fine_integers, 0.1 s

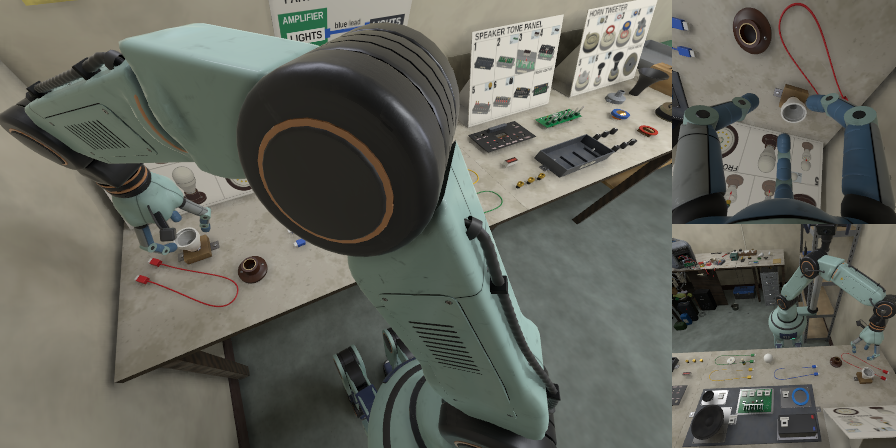R 421 358 167, 9 -2 -100, 23 97 1, 61, tips 0 -40 147, 32 19 146, -32 19 146. Base. Head -23 56. Camera 49 182 587, 52 -22 -83, -39 -92 0
42073,35766,16702,3478,30267,-78,6051,0,-4036,14668,3217,1886,14635,-3216,1854,14635,0,0,0,-4012,9711

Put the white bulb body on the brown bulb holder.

44825,37336,14559,27,30864,-76,6842,0,-4173,14710,3685,2130,14708,-3685,2132,14708,-3,2,-1,-3996,9707
